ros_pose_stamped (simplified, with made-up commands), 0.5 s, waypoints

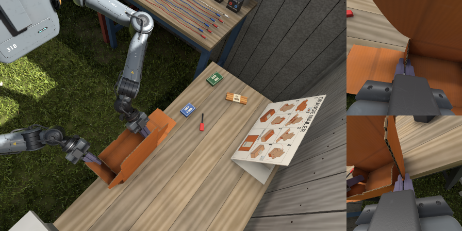R 562 -151 50, 85 17 -50, 0 -95 -32, 6. L 644 89 43, 72 0 -70, 1 -100 1, 6. Base. Camera 893 -192 1025, -21 41 -89, 77 63 10
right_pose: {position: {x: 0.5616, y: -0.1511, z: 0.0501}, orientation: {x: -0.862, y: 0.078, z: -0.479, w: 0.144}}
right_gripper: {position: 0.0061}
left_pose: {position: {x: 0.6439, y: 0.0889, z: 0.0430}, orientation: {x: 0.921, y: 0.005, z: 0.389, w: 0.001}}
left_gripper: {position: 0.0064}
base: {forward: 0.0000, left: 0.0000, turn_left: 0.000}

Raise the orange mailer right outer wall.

right_pose: {position: {x: 0.5416, y: -0.1740, z: 0.0351}, orientation: {x: -0.801, y: 0.194, z: -0.440, w: 0.358}}
right_gripper: {position: 0.0225}
left_pose: {position: {x: 0.6410, y: 0.0891, z: 0.0352}, orientation: {x: 0.923, y: 0.004, z: 0.385, w: 0.002}}
left_gripper: {position: 0.0000}
base: {forward: 0.0000, left: 0.0005, turn_left: 0.000}
